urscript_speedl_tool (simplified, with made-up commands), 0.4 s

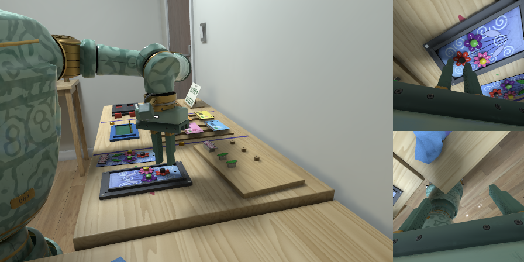R -259 78 232, 0 100 0, -30 0 -95, 110. L -81 256 596, 0 100 -1, -90 1 43, 20. Base. Camera 1103, -1 31 95, 100 3 0

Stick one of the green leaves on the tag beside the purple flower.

right: speedl(in_tool([0.000, 0.000, 0.000, 0.00, 0.00, 0.00]), a=5)
right: rq_move(0)
left: speedl(in_tool([-0.083, -0.129, -0.050, -0.01, 0.00, 0.66]), a=5)
left: rq_move(196)
set_base([0.000, 0.000, 0.000])
